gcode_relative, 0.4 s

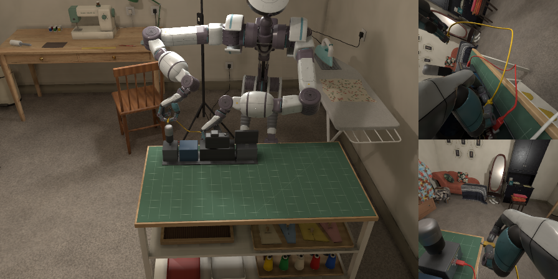R 593 -494 141, 42 1 -91, 6 -100 1, 0, tips 25 43 133, 27 70 136, 9 56 79. L 640 -232 40, 52 24 -82, -15 97 19, 0, tips 28 -44 133, 27 -71 135, 9 -56 78. Base. Camera 2355 51 1319, -80 -14 -58, -17 99 -1

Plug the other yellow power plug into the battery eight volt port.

T2 G91 G1 X-6.2 Y-1.2 Z0.0
